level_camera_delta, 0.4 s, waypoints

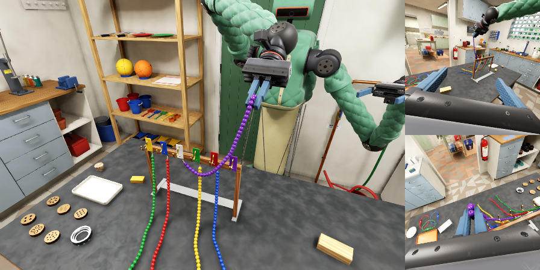R 121 187 469, -43 61 -67, -84 0 55, 10. L 622 263 695, -90 7 -42, -41 12 90, 110. Camera 656, -1 51 86, 100 2 0

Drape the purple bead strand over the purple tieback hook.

R500499502500500500490 L500500501500500500500
